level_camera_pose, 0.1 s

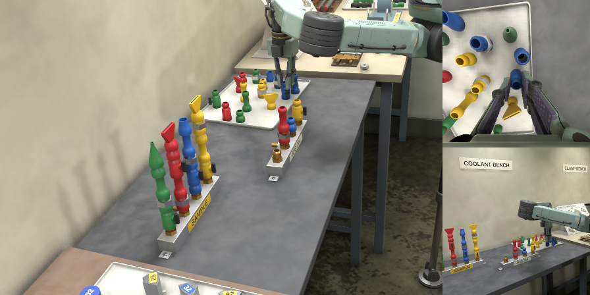R 128 673 1529, 0 100 0, 84 0 -55, 20. Base. Camera 717, -6 50 86, 99 12 0
R532668632500600500584500445020 B500500500

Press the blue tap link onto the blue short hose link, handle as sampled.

R531663630500600500585500447000
